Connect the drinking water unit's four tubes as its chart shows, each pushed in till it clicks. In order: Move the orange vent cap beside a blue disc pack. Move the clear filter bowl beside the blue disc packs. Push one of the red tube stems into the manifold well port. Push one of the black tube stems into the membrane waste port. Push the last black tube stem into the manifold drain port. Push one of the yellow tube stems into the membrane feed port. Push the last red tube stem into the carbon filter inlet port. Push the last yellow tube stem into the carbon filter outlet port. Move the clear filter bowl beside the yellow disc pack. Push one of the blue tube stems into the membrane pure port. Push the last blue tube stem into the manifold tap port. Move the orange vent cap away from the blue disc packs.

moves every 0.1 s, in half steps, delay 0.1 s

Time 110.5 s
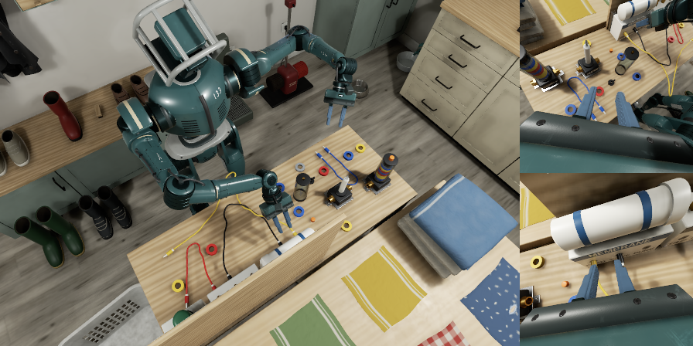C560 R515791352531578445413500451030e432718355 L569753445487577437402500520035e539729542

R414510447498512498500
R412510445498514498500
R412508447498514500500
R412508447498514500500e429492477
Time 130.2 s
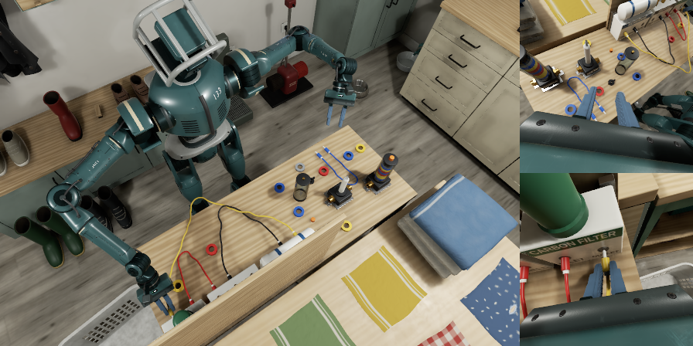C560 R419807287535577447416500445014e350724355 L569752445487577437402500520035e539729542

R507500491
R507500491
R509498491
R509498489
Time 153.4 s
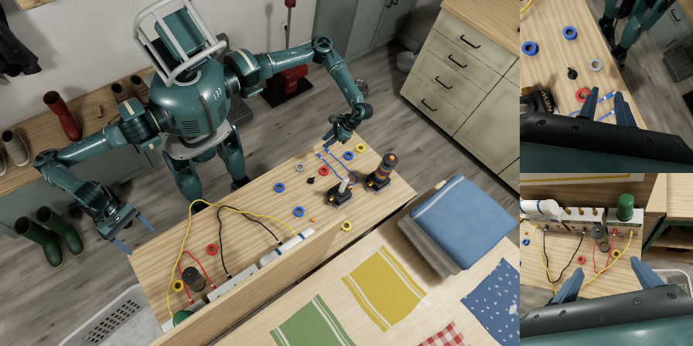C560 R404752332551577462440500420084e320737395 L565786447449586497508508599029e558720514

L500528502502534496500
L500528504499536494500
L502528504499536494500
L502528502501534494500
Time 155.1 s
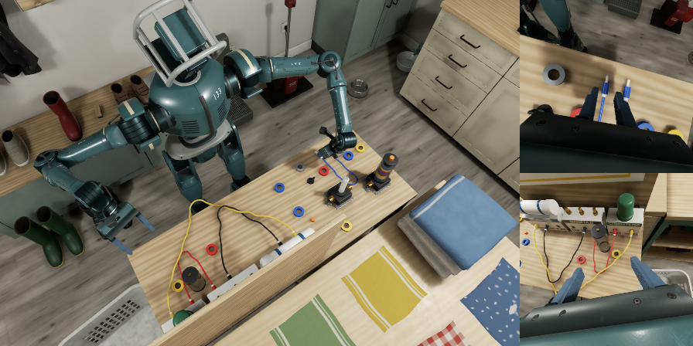C560 R404752332551577462440500420084e320738395 L566806449475591534581500558029e563722494

hold
L498514504500498500500
L497528506500496500500
L497534506500496500500
L496534504500496500500
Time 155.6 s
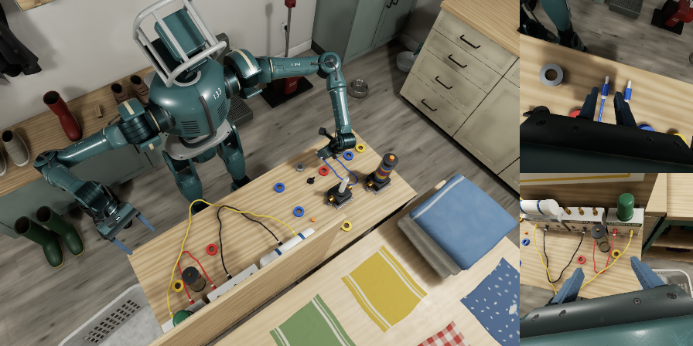C560 R404752332551577462440500420084e320738395 L566809449475591534580500560029e563723494

L498530502
L500522500
L500510500
L500504500
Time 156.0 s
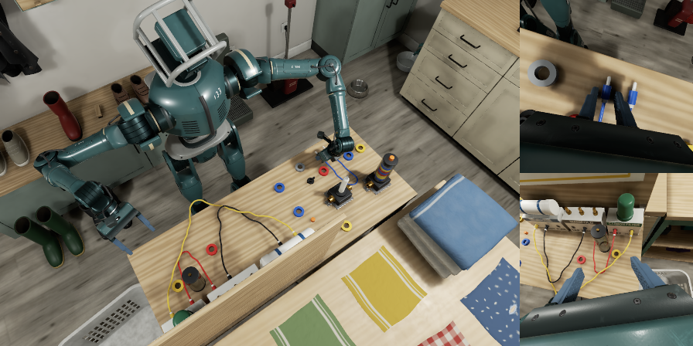C560 R404752332551577462440500420084e320737395 L566815450474590534579500561029e563725492

hold
hold
L500502500498500500471
hold
hold
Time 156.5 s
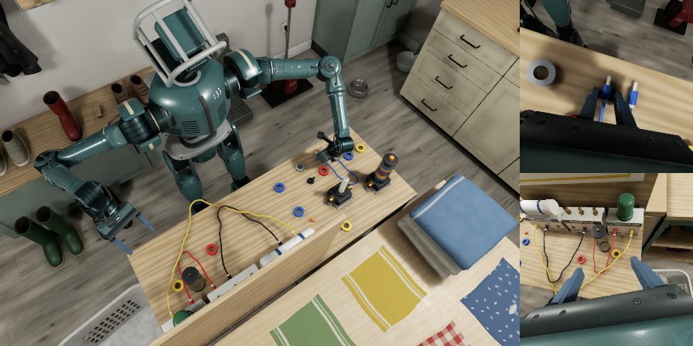C560 R404752332551577462440500420084e320738395 L566815450475591533579500561020e563725493

hold
hold
hold
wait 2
L500494500
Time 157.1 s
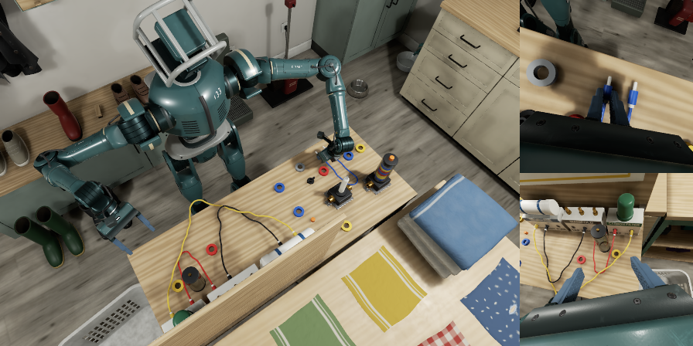C560 R404752332551577462440500420084e320738395 L566815450474591533579500561013e563725493

L500480498500496502500
L502458496502490502500
Re500502500 L503436494502482502500e499476512
L505420489504476504500
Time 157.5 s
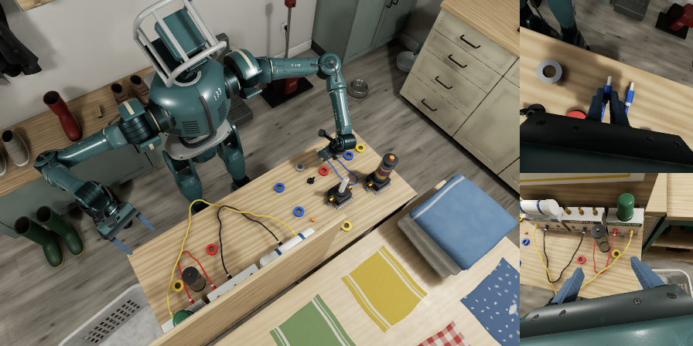C560 R404752332551577462440500420084e320738395 L566809449472590532576500565013e563724494

L507412487505470506500
L507408485505466506500
L507408487505464506500
L505412487505464506500
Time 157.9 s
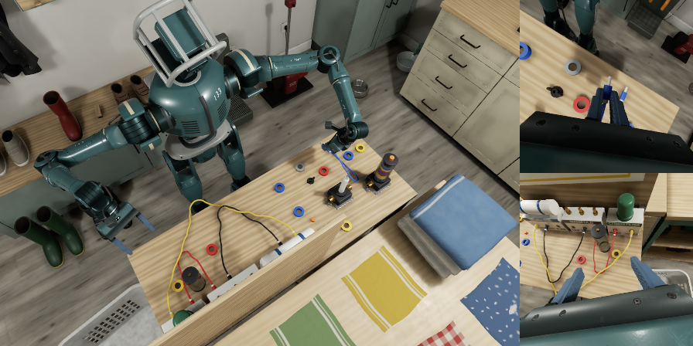C560 R404752332551577462440500420084e320738395 L568787446460588526555501583013e562718499

L503418486505464506500
L501426486502464504500
L499434490500464504500e496484517
L499440490501464506500
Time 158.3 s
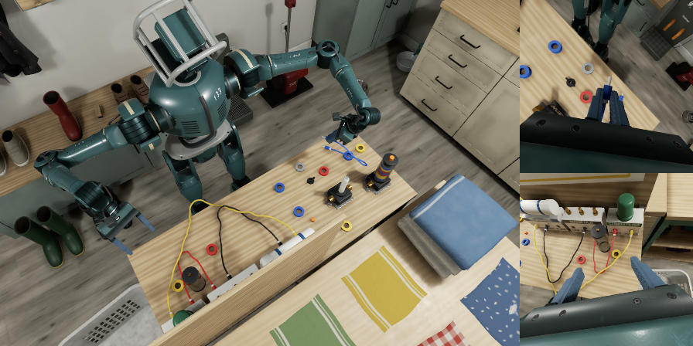C560 R404752332551577462440500420084e320738395 L568770443451586515530501595013e562715502

L499442490501464506500
L499442488501464506500
L499442488501464506500
L499442488500466504500
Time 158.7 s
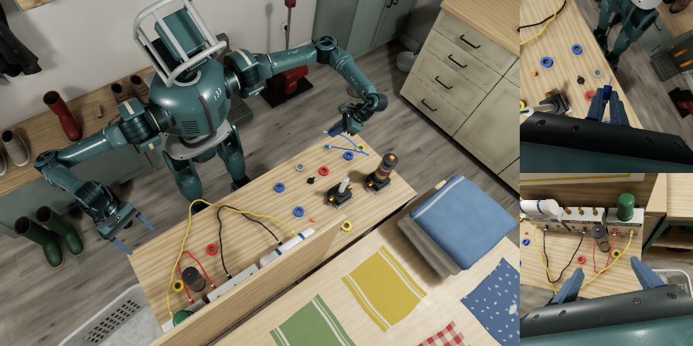C560 R404752332551577462440500420084e320738395 L567757441445584500503501600013e560713506

L499442490500466504500
L497442488501464506500
L495444486501464506500
L490448483500464504500
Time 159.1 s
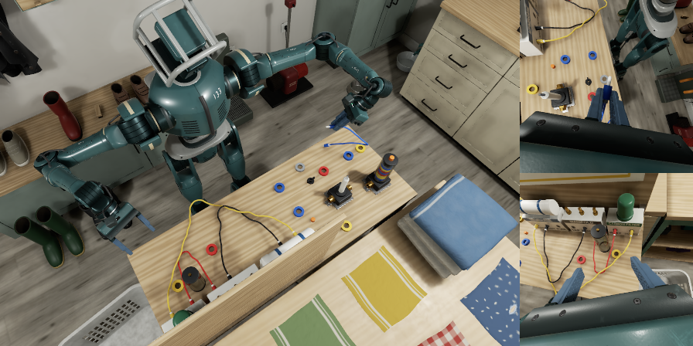C560 R404752332551577462440500420084e320738395 L567744438444582486476500597013e559712510

L486452477500464502500
L477458474500464502500
L473462471500464500500
L471464469500464500500
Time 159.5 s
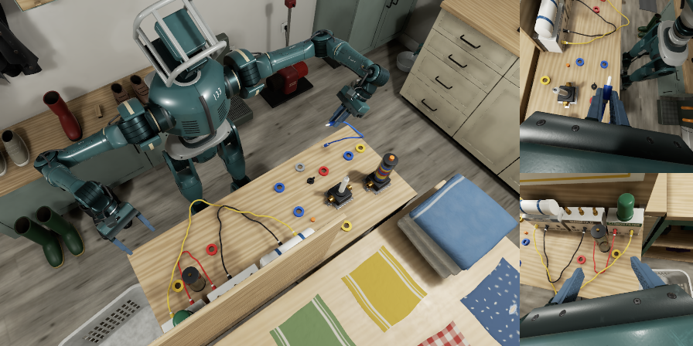C560 R404752332551577462440500420084e320738395 L562734433449581471450500587013e558712513

L471464471500462500500
L471464471500462500500
L471464471500464500500e495486507
L470466467500464500500
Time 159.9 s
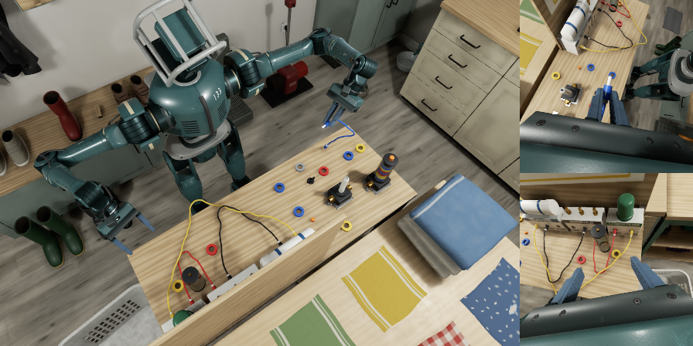C560 R404752332551577462440500420084e320738395 L556727426460581458428500569013e557711515

L468468463500464500500
L463474458500464500500
L458480448500464500500
L451486439500464500500
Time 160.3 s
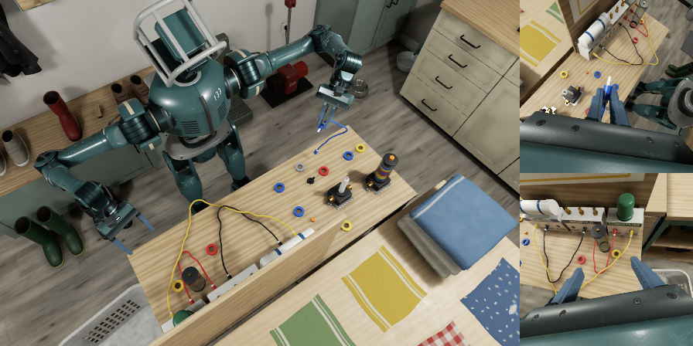C560 R404752332551577462440500420084e320738395 L548721417473581448412500547013e557707513

L447492431500462500500
L446494427500462500500
L446494425498464500500e498444440
L444496425498464500500e491436435
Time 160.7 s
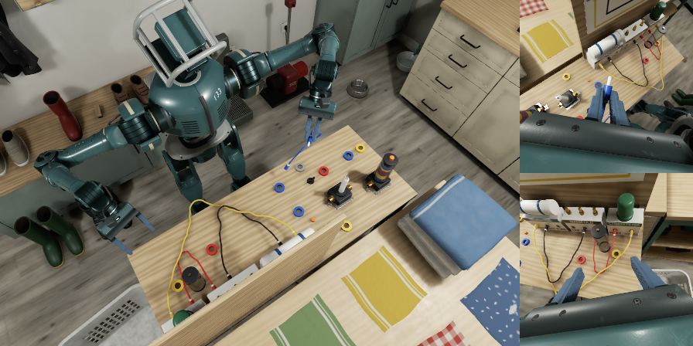C560 R404752332551577462440500420084e320738395 L536719400488581443402501521013e558697502

L444496427500462502500e484432427
L446494429500462502500e476430420
L446494429500462500500e465430415
L444496427500462500500e454434408
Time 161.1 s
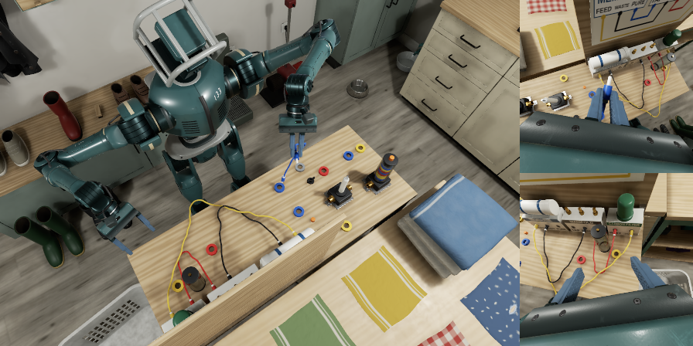C560 R404752332551577462440500420084e320738395 L525718386502581442400500496013e554685489

L444494427498464500500e444438405
L446498427498464500500
L444506427500466500500
L444514425500468500500
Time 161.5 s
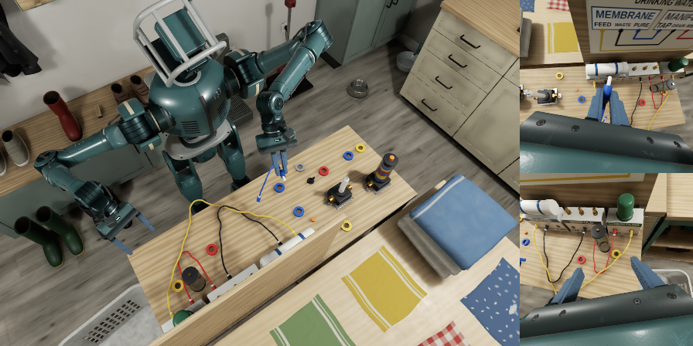C560 R404752332551577462440500420084e320738395 L511718368520581445406500466013e539669463

L444520423500468500500
L448530427500472500500
L455546438500478500500
L469564455502484502500e453518438
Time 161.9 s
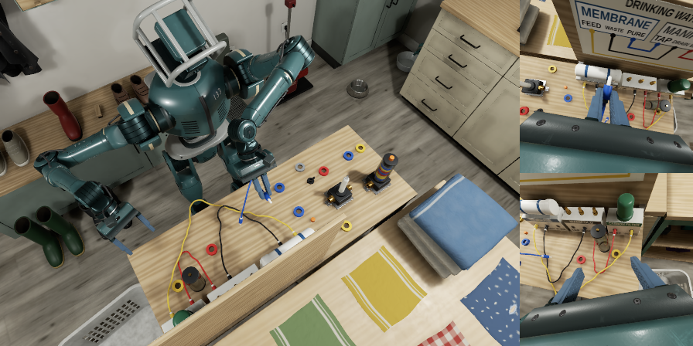C560 R404752332551577462440500420084e320738395 L500725352531581451415501447013e523669442

L483582472504492504500e475526452
L492594483504498504500
L499602490505500506500
L499606492507500505500
